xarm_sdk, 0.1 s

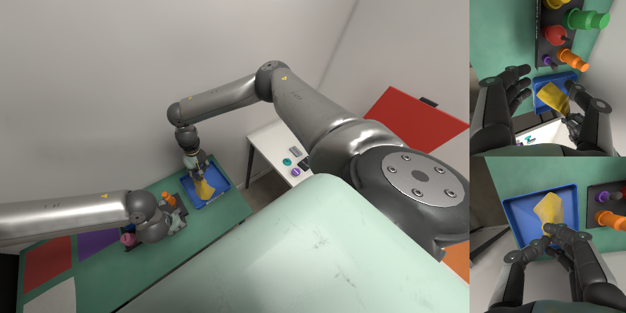R 507 -117 153, -9 1 -100, 8 100 0, 0, tips 0 -4 143, 23 2 144, 0 12 147, -23 1 144. L 407 53 148, 41 -9 -91, 91 4 41, 56, tips 0 37 145, 23 -36 147, 0 -36 146, -23 -36 146. Base. Camera 117 -40 808, 48 -32 -82, -55 -83 0
right.set_servo_cartesian([507.3, -117.1, 152.7, 179.7, -5.4, 175.5])
right.set_gripper_position(0)
right.move_thumb(0.0, -4.2, 142.8)
right.move_index(23.0, 2.5, 144.0)
right.move_middle(0.0, 12.3, 147.3)
right.move_ring(-23.0, 1.0, 144.1)
left.set_servo_cartesian([407.0, 52.6, 148.1, 155.6, 5.9, 89.9])
left.set_gripper_position(374)
left.move_thumb(0.0, 37.3, 145.0)
left.move_index(23.0, -35.5, 146.7)
left.move_middle(0.0, -35.9, 146.3)
left.move_ring(-23.0, -35.7, 146.4)
base.move(0.0, 0.0, 0.0)

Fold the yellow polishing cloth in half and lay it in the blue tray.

right.set_servo_cartesian([495.2, -126.5, 176.9, 179.5, -4.8, 177.6])
right.set_gripper_position(3)
right.move_thumb(0.0, 3.2, 139.1)
right.move_index(23.0, 2.8, 144.1)
right.move_middle(0.0, 2.3, 144.1)
right.move_ring(-23.0, 1.7, 144.1)
left.set_servo_cartesian([406.6, 52.7, 147.8, 155.6, 5.9, 89.9])
left.set_gripper_position(377)
left.move_thumb(0.0, 37.0, 145.0)
left.move_index(23.0, -35.1, 146.7)
left.move_middle(0.0, -35.6, 146.3)
left.move_ring(-23.0, -35.4, 146.5)
base.move(0.0, 0.1, 0.0)
